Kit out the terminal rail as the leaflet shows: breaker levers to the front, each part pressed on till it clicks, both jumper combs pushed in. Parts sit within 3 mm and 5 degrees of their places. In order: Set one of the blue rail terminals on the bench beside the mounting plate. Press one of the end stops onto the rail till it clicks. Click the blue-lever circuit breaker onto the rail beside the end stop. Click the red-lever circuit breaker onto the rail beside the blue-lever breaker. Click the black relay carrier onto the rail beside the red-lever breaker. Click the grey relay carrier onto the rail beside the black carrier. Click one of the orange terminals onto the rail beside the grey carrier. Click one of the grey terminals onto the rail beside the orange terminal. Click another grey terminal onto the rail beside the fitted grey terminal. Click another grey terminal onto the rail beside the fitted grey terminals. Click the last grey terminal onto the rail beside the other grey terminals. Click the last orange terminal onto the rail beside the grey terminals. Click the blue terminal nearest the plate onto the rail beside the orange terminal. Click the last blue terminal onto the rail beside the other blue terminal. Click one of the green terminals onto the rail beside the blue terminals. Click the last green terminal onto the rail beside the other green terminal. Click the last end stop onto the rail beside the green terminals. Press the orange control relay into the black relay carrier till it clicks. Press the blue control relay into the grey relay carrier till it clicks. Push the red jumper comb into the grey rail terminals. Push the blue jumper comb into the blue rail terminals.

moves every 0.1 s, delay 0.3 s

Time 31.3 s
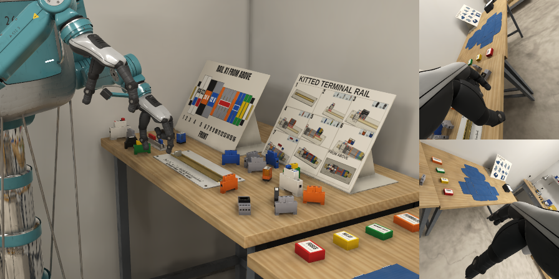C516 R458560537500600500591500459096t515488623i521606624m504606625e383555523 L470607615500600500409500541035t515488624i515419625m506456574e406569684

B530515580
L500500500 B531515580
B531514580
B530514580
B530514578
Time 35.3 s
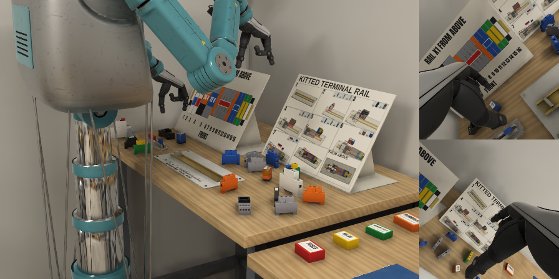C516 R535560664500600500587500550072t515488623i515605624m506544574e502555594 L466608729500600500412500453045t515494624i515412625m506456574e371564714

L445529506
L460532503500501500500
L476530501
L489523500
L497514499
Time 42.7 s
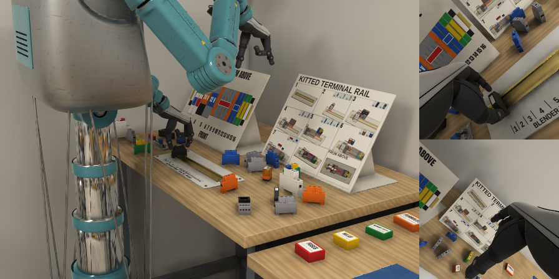C516 R535560664500600500587500550072t515488623i515605624m506544574e502555594 L477633703499600499413499451028t515483624i515425625m506456574e385570701

Lt500496499i500505499m500500501
L500501500t500500501i499500500m500500501
L500504500t500497500i500504500
L500506500t500501501i500498501
L499506501i500498500
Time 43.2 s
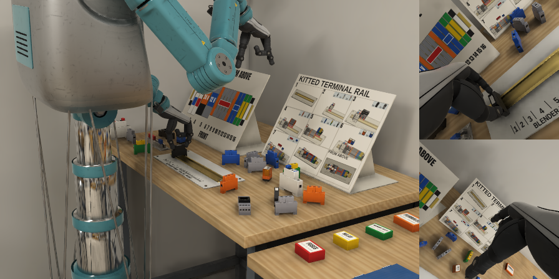C516 R535560664500600500587500550072t515488623i515605624m506544574e502555594 L477633703499600499413499451018t515477624i515431625m506456574e385570701

L497507501i500498500
L496508501500500501500
L496510501
L496511501500500502500t500498499
L495512501
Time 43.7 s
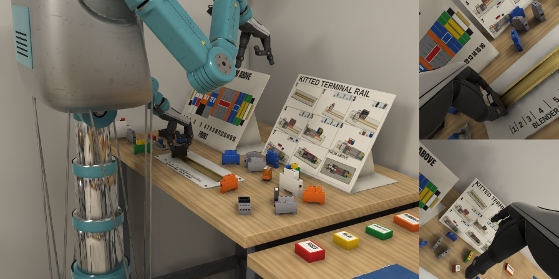C516 R535560664500600500587500550072t515488623i515605624m506544574e502555594 L477635703500600499413499451021t515479625i515428625m506457574e385570700

L494514501
L494514501t500494499i500502500
L494514501t501487498i501509499m500500497
Lt501480496i502517496
Lt502479496i503518496m500500497
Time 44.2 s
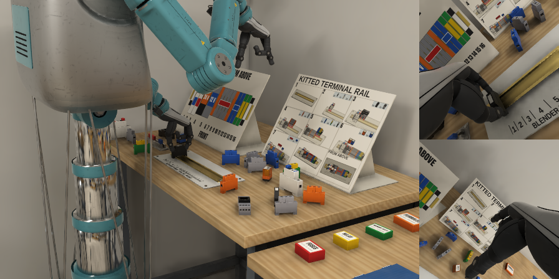C516 R534560664500600500587500550072t515488623i515605624m506544574e502555594 L477635703501600499413500451022t515479624i515429625m506457574e385570700

Lm500500497
Lm500500497
R501500500500501500500t500503501i500492502 L495513501t501485497i502514497
R504500497500505500500t500508502i500486502 L498507500t500495499i500505499m500500501
R507501492500511500500t500511501i500484501 L500501499t500501500i499500500m500500502
R510503485500519500500t500512501i500488500 L501498499t500502500i500499500
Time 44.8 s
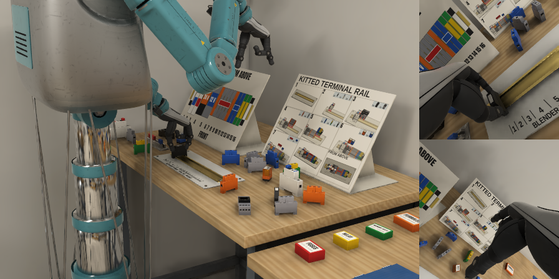C516 R534560664500600500587500550072t515488623i515605624m506544574e502555594 L477635703501600499413500451021t516478624i516429625m506456569e385570700

R512505479500524500500t500510500i500497500 L501495500t500501500
R511510480500522500500t500510500i500496500 L501487500i500499500
R508515485499516500500t500510501i500487500m500500499 L500478502t500505500i500495500m500500501
R505515492499509500500t500499500i500499500m500499500 L497467510t500510500i500489500m500500502e494497513
R502512497500504500500t500502500i500501500 L494458520t500511500i500489500m500500503e492495521
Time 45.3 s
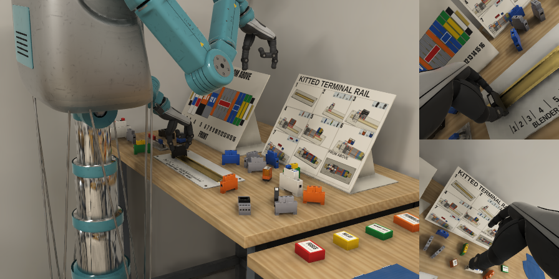C516 R540563656500600500598500518047t515504625i515588626m506544574e500557594 L477632703498600499413498451023t516480624i516428625m506456571e385570700

R500507500t500500499i500505500 L490459535e489492529
L487467547e487489535
Rm500501500 L485477555500500500500e484485538
L484485558e482482538
L484494558501500499500e482479535
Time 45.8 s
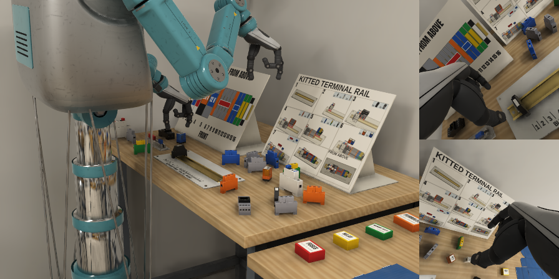C516 R541568653500600500600500509041t515508625i515585626m506543574e498558592 L473612717498600499413498451039t515491624i516416625m506456574e380567713

L485501556
L488507545
L491510531
L495510517
L498509507
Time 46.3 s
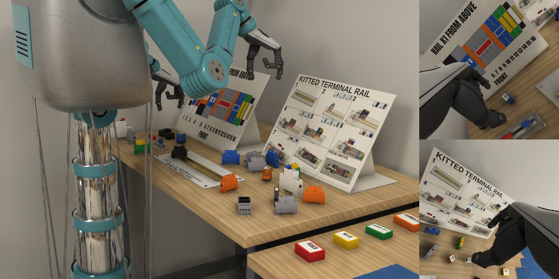C516 R541568654500600500600500510041t515509624i515585626m506544574e498558592 L465610746499600500413499451040t515491624i516416625m506456574e372557730

L500505502500500499500
L500502500
hold
hold
hold
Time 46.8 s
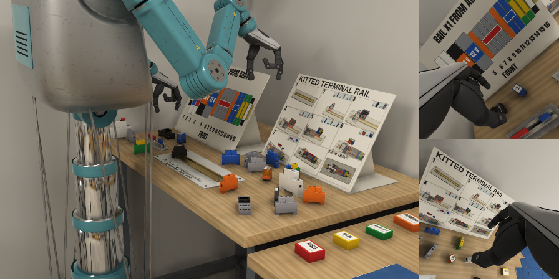C516 R541568654500600500600500510041t515509624i515585626m506544574e498558592 L464613751500600500413500451040t515491624i516416625m506456574e371555731

R501503500500502500500
R503511501500506502500e503499499
R506522501501510504500e505497498
R510533499501516506500e506496497
R512542495500522507500e507495497
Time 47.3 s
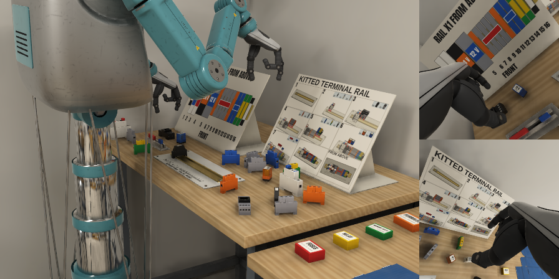C516 R541570654499600500600501505041t515509624i515585626m506544574e498558592 L464613751500600500413500451040t515491624i516416625m506456574e371556731

R514549489500527506500e507495496
R515553482499530504500e507495495
R517553473498532501500e507495495
R517550466498533498500e507495495
R516544462497532496500e507495495
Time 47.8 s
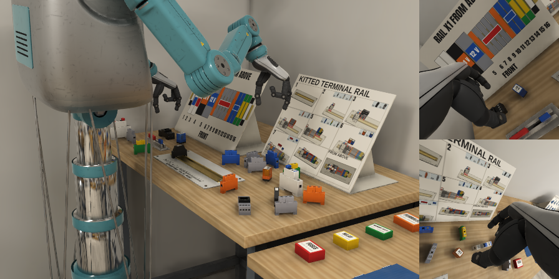C516 R549596648488599503590512458041t515509624i515585626m506544574e502556590 L464613751500600500413500451040t515491624i516416625m506456574e371556731

R515536461496529495500e506495496
R512527465496524494500e505496497
R509517473497517495500e503497497
R505509484499510496500e502498498
R502504493
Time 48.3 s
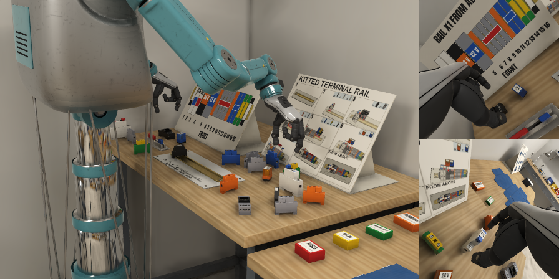C516 R556616630497600501559503419041t515509624i515585626m506544574e505553588 L464613751500600500413500451040t515491624i516416625m506456574e371556731

hold
hold
hold
R500505500t500504500i500496500
R500512500499500501500t500506500i500495500m500500499
R499517500t500502500i500499500m500499500
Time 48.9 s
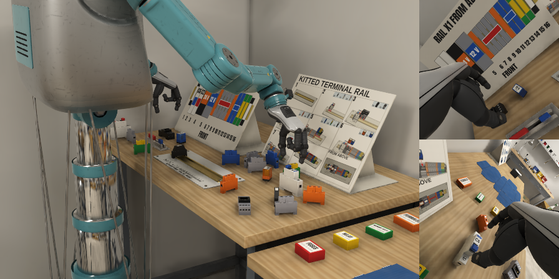C516 R558618625500600500552500415041t515509624i515585626m506544574e505553587 L464613751500600500413500451040t515491624i516416625m506456574e371556731

R500518500500499500500t500502500i500497500
R500517499t500511499i500489499m500500498
R500514500t500502500i500497500m500501500
R500509500t500509499i500491499m500500498
R500504500t500501500i500497500m500500501
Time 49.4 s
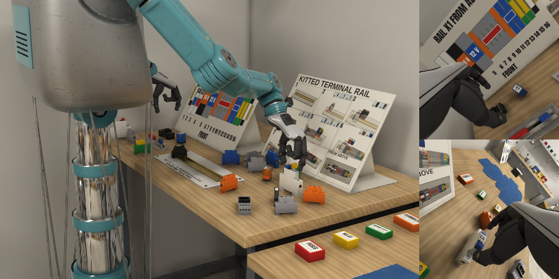C516 R558626625499600500552500415032t515514624i515579626m506543574e504554591 L464613751500600500413500451040t515491624i516416625m506456574e371556731

Rt500510499i501488498m500500499
Rt501518497i502481496m500500497
R500501500t502521496i503479495
Rt502523495i503478494m500500497
R500499500m500500497
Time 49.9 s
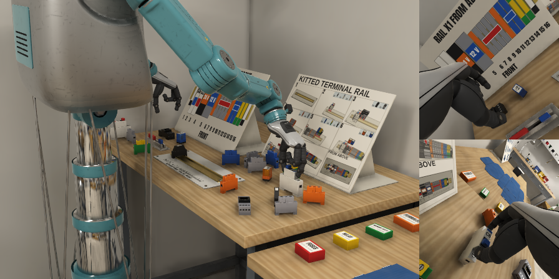C516 R558629625500600500553500415025t515518624i515573625m506544572e503554592 L464613751500600500413500451040t515491624i516416625m506456574e371556731

R500489500i502478494m500500497
R498477502500499500500m500500497
R488471512500493500500
R476470523500486500500m500500497
R466476532499481500500e498502494
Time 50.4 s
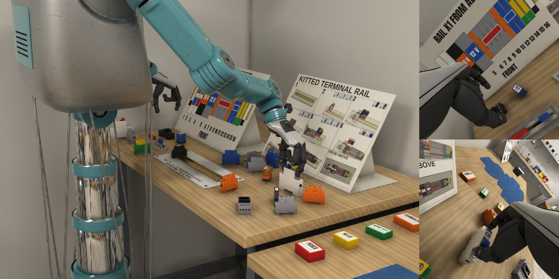C516 R557624625500600500553500415024t515519624i516573625m506544567e504554590 L464613751500600500413500451040t515491624i516416625m506456574e371556731

R459483538499478500500e496503501
R457488540500476500500m500501498e494505506
R457491541500476501500e493505510
R457494541500476501500e494505514
R457495541500476500500e494504516
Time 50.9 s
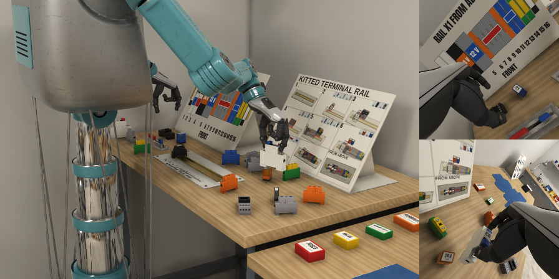C516 R539612643501600499580499440025t515519624i516573625m506544564e502556588 L464613751500600500413500451040t515491624i516416625m506456574e371556731

R457496541501476500500e493503518
R457497541501476501500e492503520
R456499540500476501500e491502522
R456500540500475500500e491501524
R457501541500476500500e490500525
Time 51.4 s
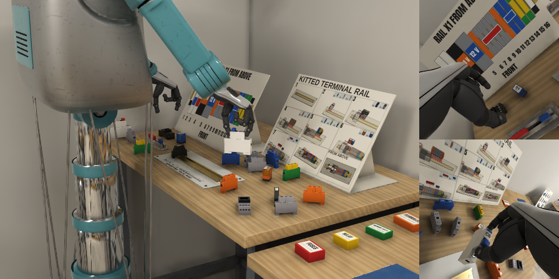C516 R515610665500600500598500481025t515519624i516573625m506545563e498558597 L464613751500600500413500451040t515491624i516416625m506456574e371556731

R457502541500476501500e489500526
R457504540501476501500e488499526
R459506538501477500500e487498525
R466507532501481500500e488498522
R475508524500485501500
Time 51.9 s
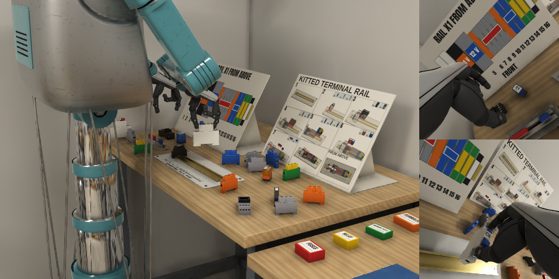C516 R492611687500600499596500527025t515519624i516573625m506545563e492558612 L464613751500600500413500451040t515491624i516416625m506456574e371556731

R485508515500491501500
R492507507501496500500
R497504502501498500500
hold
hold
